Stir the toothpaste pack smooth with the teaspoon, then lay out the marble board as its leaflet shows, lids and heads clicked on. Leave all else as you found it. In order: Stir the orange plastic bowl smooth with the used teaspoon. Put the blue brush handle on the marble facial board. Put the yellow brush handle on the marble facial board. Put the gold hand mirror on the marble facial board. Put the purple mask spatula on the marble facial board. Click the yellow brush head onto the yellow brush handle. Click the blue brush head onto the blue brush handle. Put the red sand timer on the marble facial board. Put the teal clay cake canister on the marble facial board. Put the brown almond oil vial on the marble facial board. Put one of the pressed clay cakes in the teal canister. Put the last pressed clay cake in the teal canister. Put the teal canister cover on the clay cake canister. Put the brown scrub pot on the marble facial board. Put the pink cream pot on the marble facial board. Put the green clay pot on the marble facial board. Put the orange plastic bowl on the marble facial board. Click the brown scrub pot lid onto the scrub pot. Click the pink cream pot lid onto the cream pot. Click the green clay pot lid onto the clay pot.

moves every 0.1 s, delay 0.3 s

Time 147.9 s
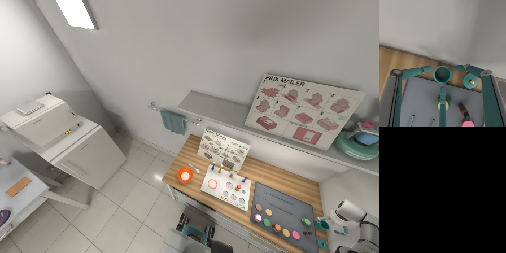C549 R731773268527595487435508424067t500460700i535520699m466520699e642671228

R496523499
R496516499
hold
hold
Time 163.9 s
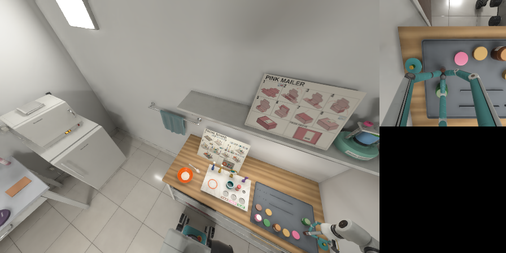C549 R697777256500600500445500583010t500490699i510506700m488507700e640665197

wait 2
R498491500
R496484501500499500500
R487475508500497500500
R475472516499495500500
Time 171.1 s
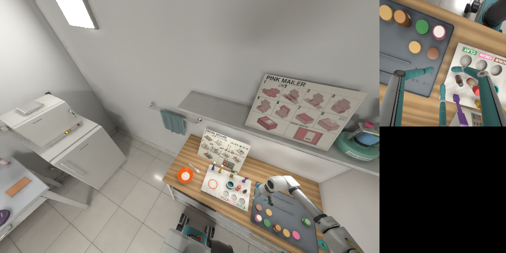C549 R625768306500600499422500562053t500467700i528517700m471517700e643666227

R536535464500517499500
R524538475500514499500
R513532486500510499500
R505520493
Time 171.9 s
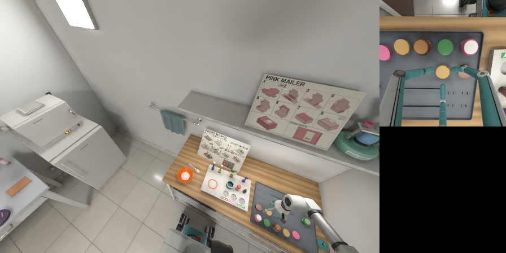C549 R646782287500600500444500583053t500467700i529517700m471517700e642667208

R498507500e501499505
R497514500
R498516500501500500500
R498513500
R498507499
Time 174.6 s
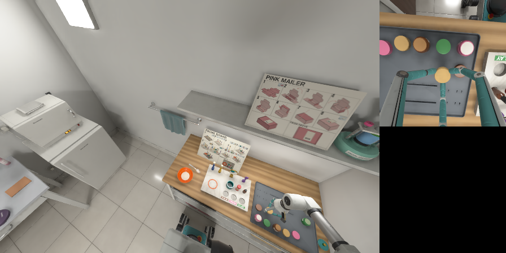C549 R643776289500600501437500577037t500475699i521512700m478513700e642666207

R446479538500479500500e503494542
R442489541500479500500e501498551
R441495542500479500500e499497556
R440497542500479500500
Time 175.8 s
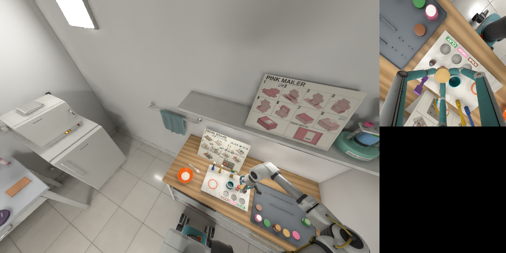C549 R596759323500600501402500520037t500475699i521512700m478513700e639664248

R486531508501489500500
R493519503
hold
Rm511492496
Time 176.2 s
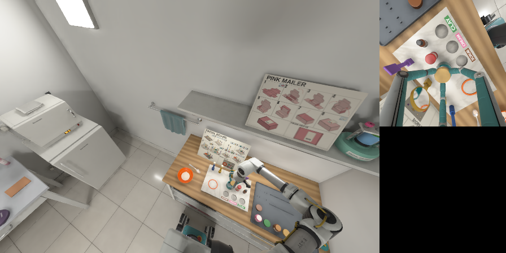C549 R584768332499600501400499499037t500475699i521512700m478513700e633668262

hold
hold
hold
R499501499499500500500
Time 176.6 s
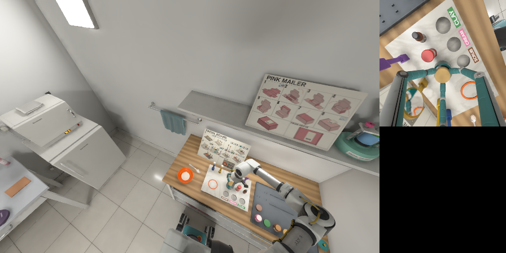C549 R582773333499600502400499494037t500475699i521512700m478513699e632671264

R499503500
R498505500
R498505500
hold
R499501499
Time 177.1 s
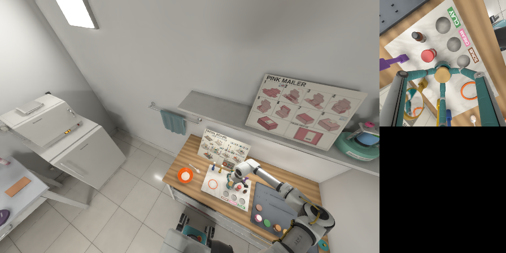C549 R582774333499600501400499494037t500475699i521512700m478513699e632671264

hold
hold
Rt500506499i492495498m508495498
R499498499t500502499i497498499m503498499
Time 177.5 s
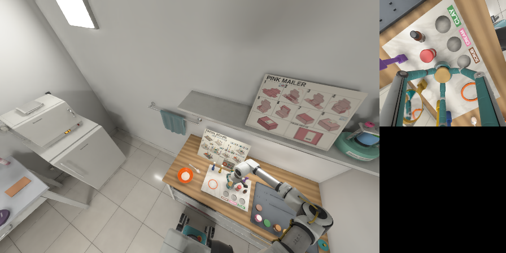C549 R582776333499600501400499494037t500475699i521512700m478512699e631672265

Rt500499500i501500500m499500500
Rt500499500i501501500m499501500
Rt500498500i502501500m499501500
R499497500t500498500i502501500m498501500
R499491499499501500500t500495500i506503500m495502500
R501482497499502500500t500498500i503502500m498501500
R507466492500505500500t500496500i504502500m497502500
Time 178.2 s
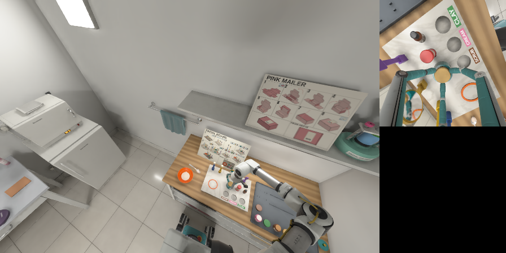C549 R582775333499600501400499494041t500473699i522513700m477514700e632672265

R515454485500508500500
R527452473500511499500m498501500
R537459463500512500500
R545473455499512500500e522485438
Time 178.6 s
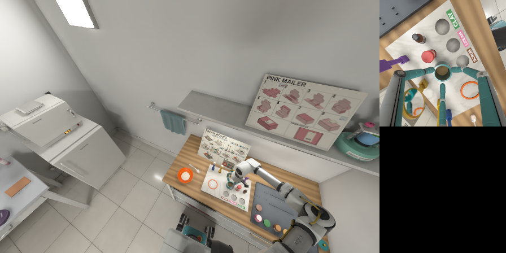C549 R583771332499600500400499496049t500469699i527516700m473515700e632670263

R551484450499512500500e520490430
R553493448499513500500e515495430
R553496448499513499500e512497427
R553498447500513499500e507499427
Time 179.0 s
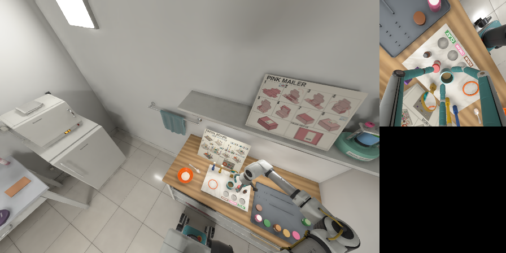C549 R594758323499600501400499508053t500467699i528516700m471516700e639664248

R553499447500512499500e503498428
R554499447500513499500
R554498447499513500500
R554498447499513500500
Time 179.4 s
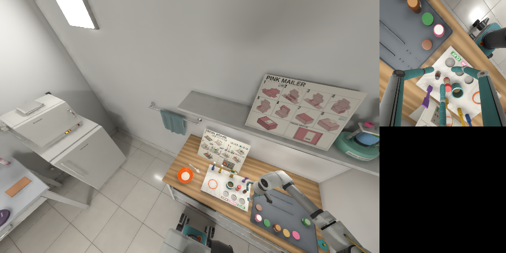C549 R610757307499600501402499522053t500466699i528516700m471516700e643662227

R554498447499512500500
R554498447499512499500
R554499447499513499500
R553504448499513499500
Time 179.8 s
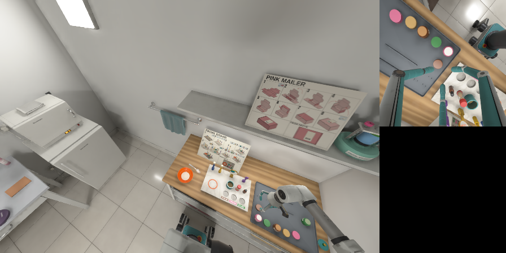C549 R628756291499600501406499535053t500466699i528516700m471516700e642662205

R552511450500513499500
R547526454500512499500
R541540460500512499500
R533551467499512499500
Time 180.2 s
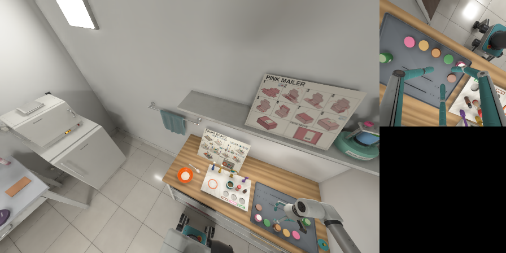C549 R645757275500600500412500547053t500466699i528516700m471516700e638662189

R526555474500512499500
R517548482500510499500
R510537488500507499500
R504521494
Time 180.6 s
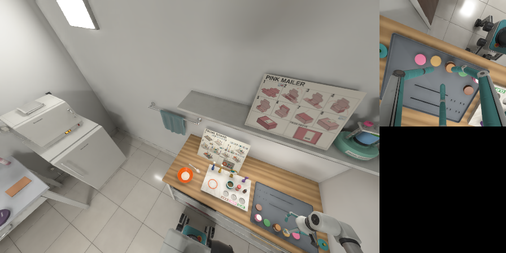C549 R659767262500600500419500559053t500466699i528516700m471516700e635662182

hold
hold
hold
hold
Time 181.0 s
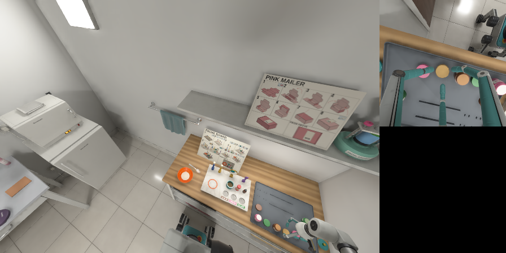C549 R664781257500600499425500566053t500466699i528516700m471516700e636663185

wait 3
R498498500
hold
hold
R498503500
R497508500
R497513500
R498515500
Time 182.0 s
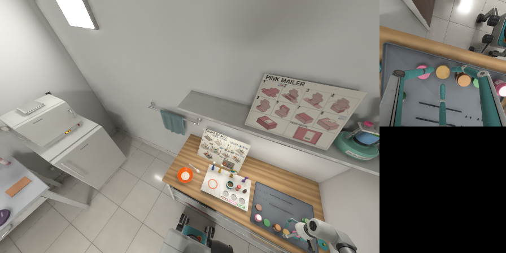C549 R664782257500600500425501566053t500466699i528516700m471516700e636663185

R498512500
R499508499
hold
R498501499501500500500
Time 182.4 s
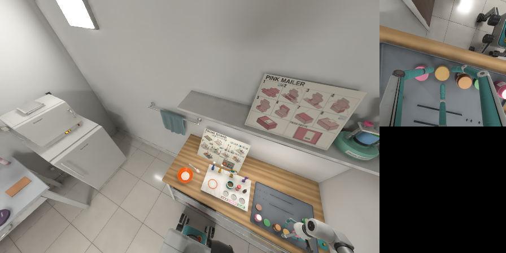C549 R663785257500600499425500566053t500466699i528516700m471516700e637664187

hold
Rt500502500i497498500m503499500
Rt500504500i495497500m505498500
Rt500504500m505498500
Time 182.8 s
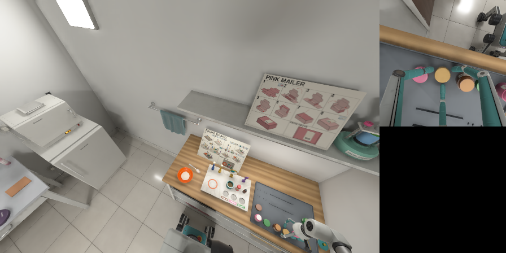C549 R664788257500600500425500566053t500466699i528516700m471516700e637664188

Rt500504500i495497500m504497500
Rt500504500i495497500m504497500
Rt500504500i495497500m504497500
Rt500500501i499499499m501499499
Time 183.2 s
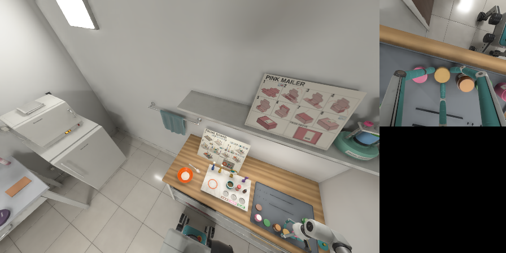C549 R663788257500600500425500566045t500470699i524514700m476515700e637664188

Rt500504499i494496498m506496498
Rt500509497i488493496m511494496
Ri489494497m511494497
hold
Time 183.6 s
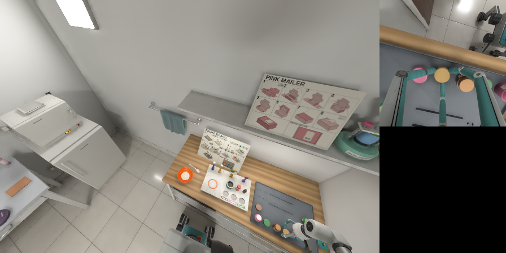C549 R663788257500600500425500566039t500472700i521512700m478513700e637664188

Rt500507499
Ri490493497
hold
hold
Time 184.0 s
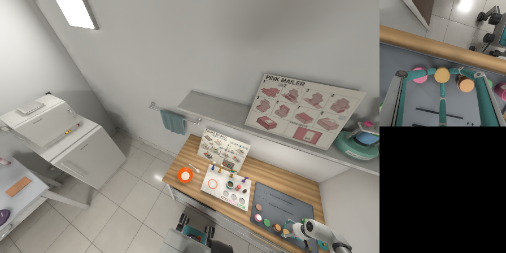C549 R663788257500600500425500566037t500474699i520512699m478513699e637664188

R498490500
R497480501500498500500
R492464506500493500500
R486449511500487500500
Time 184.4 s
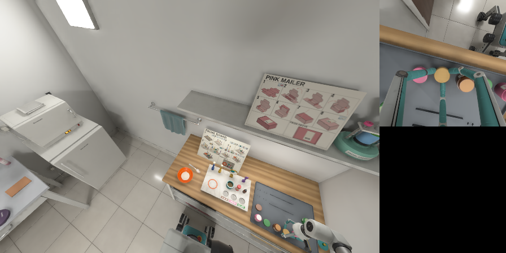C549 R663788257500600500425500566037t500473699i520512699m479512699e637664188

R479439518500483500500
R473436524500480500500
R465443532500479500500
R457454538500479500500
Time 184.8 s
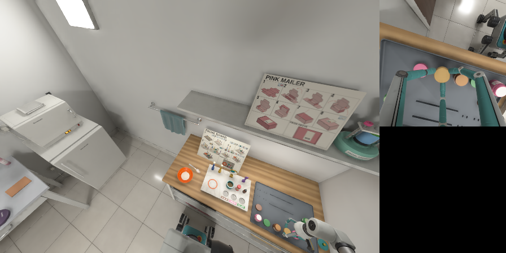C549 R662779259500600500421500562037t500473699i520511699m479512699e636663185

R450470545500479500500
R446483549500479500500
R443493551500478501500
R442497552500478501500e515502553
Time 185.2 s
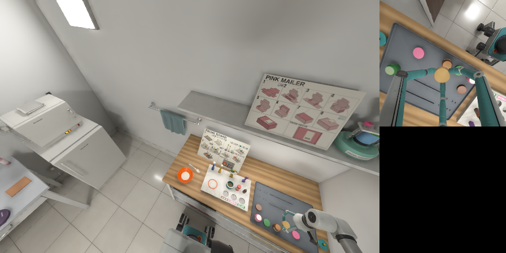C549 R652762268500600501410500543037t500473699i520511699m479512699e636661184

R442498552500478501500e513499558
R442498552500479500500e510498563
R443498552500479500500e507499565
R443498552501479500500e503499567
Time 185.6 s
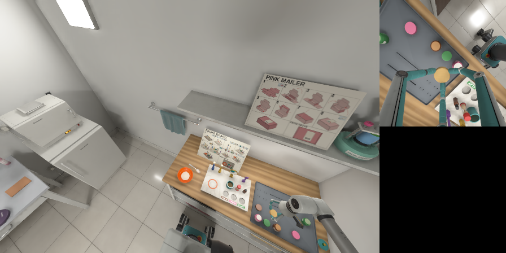C549 R636758283499600500402499521037t500473699i520511699m479512699e640663197

R443498552501479500500
R442499552501479501500t500508498i489494497m509493498
R442499552501479501500
R442500552501479501500
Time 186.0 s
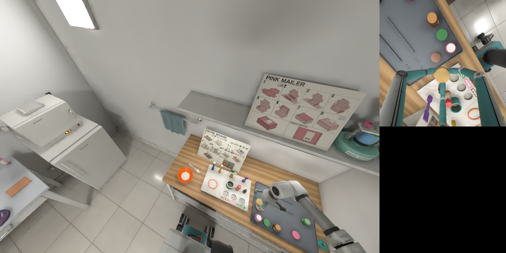C549 R618758300499600500400499498037t500473699i520511699m479512699e643662218

R442504551501478500500
R444510549501478500500e479505567
R451524543501479500500i491493497m511495497e477513560
R461537534501481500500e478518549
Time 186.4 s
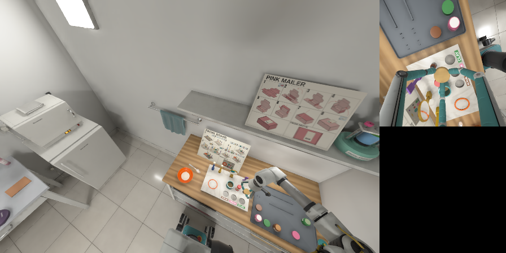C549 R601758316499600500403499475037t500473699i520512699m478512700e641663240

R474540521501485500500
R485534511501489500500
R493521504
hold
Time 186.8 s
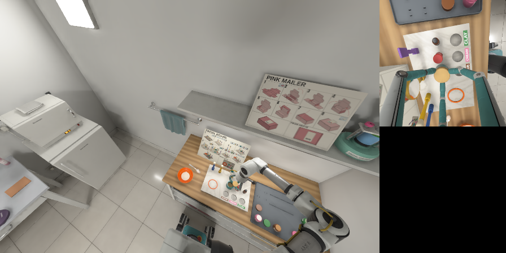C549 R585764330499600500411499454037t500473699i520512699m478512700e634666260

R498503500
R499500500500499500500
hold
hold
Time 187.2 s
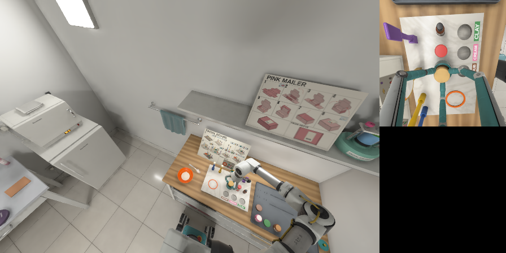C549 R582773333499600500416499445037t500473699i520512699m478512700e632670265

hold
hold
R498500499499500499500
R498501498498500498500
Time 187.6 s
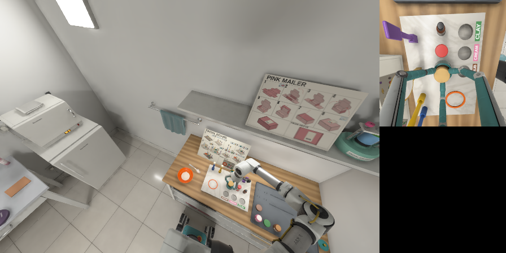C549 R582773333498600500417499445037t500473699i520512699m478512700e632670265

R498503498
R498503499
R499503499
R499503499
hold
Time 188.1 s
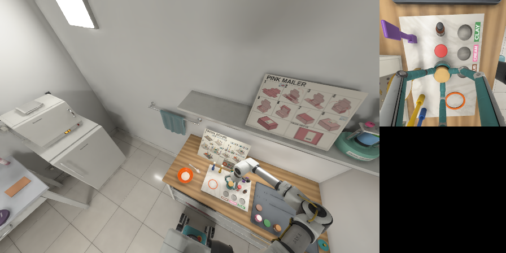C549 R582774333500600499417499445037t500473699i520512699m478512700e631670266

hold
hold
hold
hold
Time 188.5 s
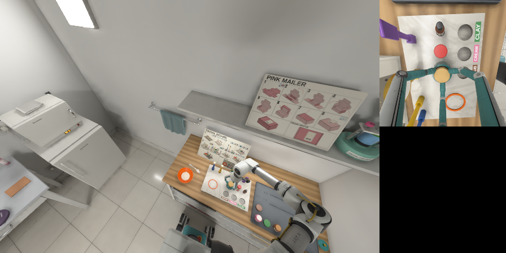C549 R582775333500600498417499445037t500473699i520512699m478512700e631671267

hold
hold
R499499499
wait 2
R499498499t500504499i496497499m505497499
Rt500499500i500500501m500500501
Ri501500500m499500500
Rt500498500i501501500m499501500
Rt500498500i502501499m498501499
R499497500t500497500m498501500
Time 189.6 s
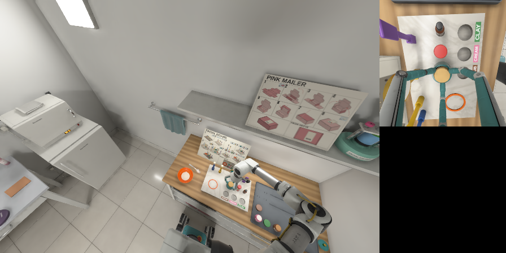C549 R582775333500600499417499445039t500472699i521512700m477513700e631671266

R499491499t500496500i506504500m495503500
R501483498499498500500t500503500i497498500m503498500
R509470492499495499500t500510500m505497499
R520461485498492498500t500511501i495497500m509495500
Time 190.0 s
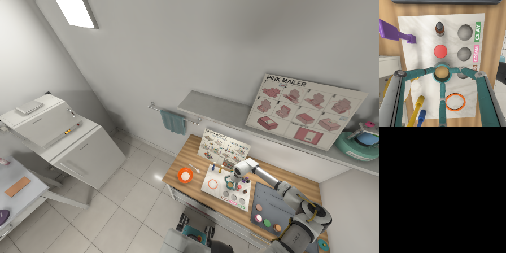C549 R582775333500600499417499445044t500469699i523513699m475514700e631671266

R535464475497490498500t500504500i496497500m505497500
R547473466497488498500t500504500i496498500m504498500
R555486461496488498500t500505498i494496498m505497498e521489448
R559493459497488498500t500502500i498499500m501499500e519491446
